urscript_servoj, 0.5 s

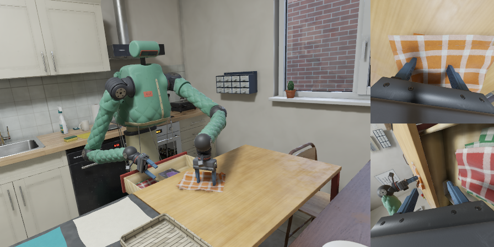R joints -26 22 2 133 -157 38 94, 552 -290 146, 88 24 -41, -42 0 -91, 73. L joints 65 3 -78 65 63 -88 -9, 859 -174 146, 1 1 -100, -93 -38 -1, 76. Torso joints 793. Base. Camera 1664 -899 707, -77 60 -23, 63 78 -8
servoj([-0.4582, 0.3810, 0.0264, 2.3155, -2.7419, 0.6636, 1.6400]) # right
rq_move(86) # right
servoj([1.1389, 0.0590, -1.3624, 1.1278, 1.0938, -1.5355, -0.1526]) # left
rq_move(79) # left
set_torso([0.793])
set_base([0.000, 0.000, 0.0000])

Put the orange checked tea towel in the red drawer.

servoj([1.1329, 0.0160, -1.3938, 1.1603, 1.0999, -1.5358, -0.3160]) # left
set_base([0.000, 0.000, -0.0005])
